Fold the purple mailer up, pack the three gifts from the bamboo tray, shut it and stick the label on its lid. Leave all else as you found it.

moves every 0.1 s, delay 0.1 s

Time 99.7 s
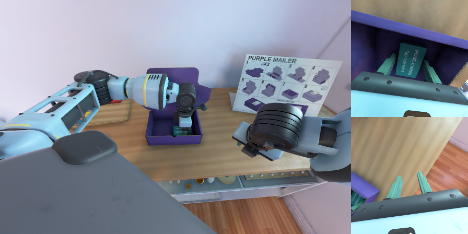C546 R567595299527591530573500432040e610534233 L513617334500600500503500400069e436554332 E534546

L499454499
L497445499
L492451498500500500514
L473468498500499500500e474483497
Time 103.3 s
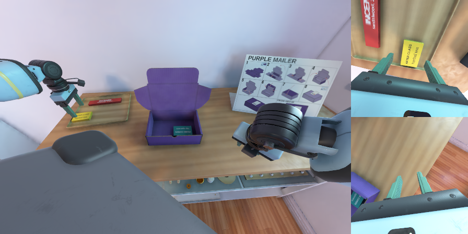C546 R567595299527591530573500432040e610534233 L375605360500600500518500402083e367542283 E534546

L500512499500498500500
L500524497500496500500
L500526498
L500522499
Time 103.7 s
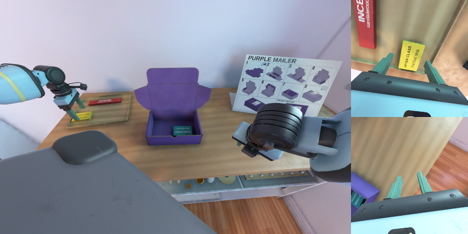C546 R567595299527591530573500432040e610534233 L375613359500600500521500402083e368542284 E534546

L500513500
hold
hold
L500500500500500500496
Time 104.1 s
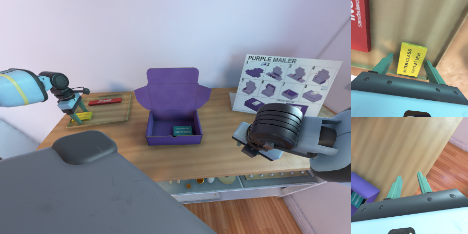C546 R567595299527591530573500432040e610534233 L375617359500600500521500402083e368543285 E534546

hold
L500500500500500500496
hold
L500500500500500500496
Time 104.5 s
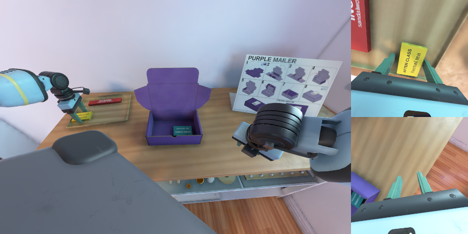C546 R567595299527591530573500432040e610534233 L375617359500600500521500402074e368543285 E534546

hold
L500500500500500500496
hold
L500500500500500500496
